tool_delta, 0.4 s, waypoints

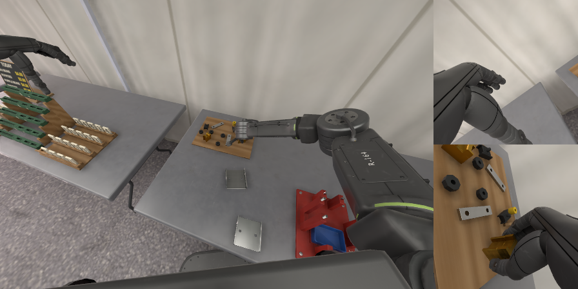R 126 576 519, 33 94 10, -30 0 96, 21, tips 14 21 104, 17 55 105, 4 54 105, -10 52 103, -23 50 92. L -403 178 376, 7 96 28, -24 29 -93, 81, tips 13 10 103, 18 -89 104, 3 -90 105, -11 -90 102, -24 -88 86. Base. Camera 1406, 0 77 64, 100 0 0

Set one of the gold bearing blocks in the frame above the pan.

R513468422484500452485t499516496i500490497m499496498r500498499l500500500 L500500500 B500500500
